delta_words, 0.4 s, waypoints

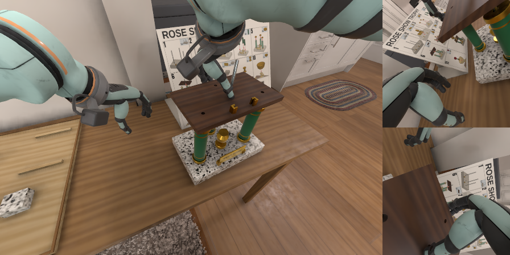R 60 171 279, 47 88 7, -44 17 88, 72, tips 13 -2 104, 20 83 105, 5 82 106. L -129 240 240, 0 100 2, -45 1 -89, 49, tips 13 -8 104, 20 -70 105, 5 -70 105. Base. Head 0 21. Camera 369, 0 74 68, 100 0 0

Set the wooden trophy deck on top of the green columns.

R down 9 tipaway 0 close 14t500515501i499492500m499494500 L right 0 open 1t500500500i500500500m500500500 B500500500
